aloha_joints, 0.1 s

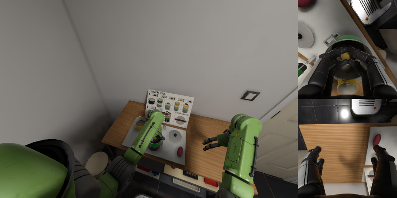R joints 14 -23 92 45 116 153 12, 467 -294 218, 0 0 -100, 0 100 0, 126, tips 18 -74 147, 18 74 147, -18 74 147, -18 -74 147. L joints -15 -17 70 53 49 -133 23, 480 90 118, 0 0 -100, -75 66 0, 0, tips 19 7 147, 18 -6 147, -18 -5 147, -18 7 147. Torso joints 830. Base. Camera 114 24 825, 72 22 -65, 29 -96 0
[-0.263, -0.294, 1.220, 0.919, 0.859, -2.329, 0.402, 0.00, 0.019, 0.007, 0.147, 0.018, -0.006, 0.147, -0.018, -0.005, 0.147, -0.018, 0.007, 0.147, 0.244, -0.398, 1.611, 0.787, 2.022, 2.666, 0.208, 1.00, 0.018, -0.074, 0.147, 0.018, 0.074, 0.147, -0.018, 0.074, 0.147, -0.018, -0.074, 0.147, 0.830, 0.000, 0.000, 0.000]

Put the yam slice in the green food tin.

[-0.262, -0.301, 1.248, 0.911, 0.878, -2.354, 0.420, 0.00, 0.019, 0.006, 0.146, 0.018, -0.004, 0.145, -0.018, -0.003, 0.145, -0.018, 0.005, 0.145, 0.244, -0.400, 1.613, 0.788, 2.021, 2.666, 0.207, 1.00, 0.018, -0.074, 0.147, 0.018, 0.074, 0.147, -0.018, 0.074, 0.147, -0.018, -0.074, 0.147, 0.830, 0.000, 0.000, 0.000]
